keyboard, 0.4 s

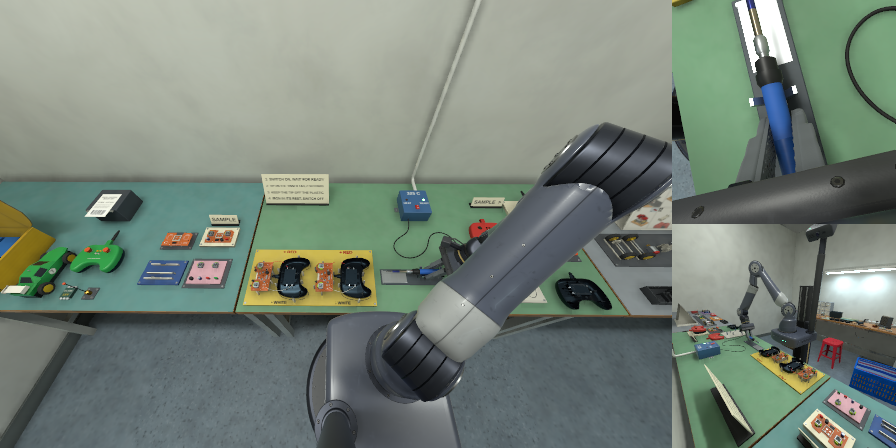R 310 699 301, -50 86 0, 0 0 100, 17. Base. Head 0 54. Camera 740, 0 81 58, 100 0 0

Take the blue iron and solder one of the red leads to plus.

> a16 r47 w3 l6 x17
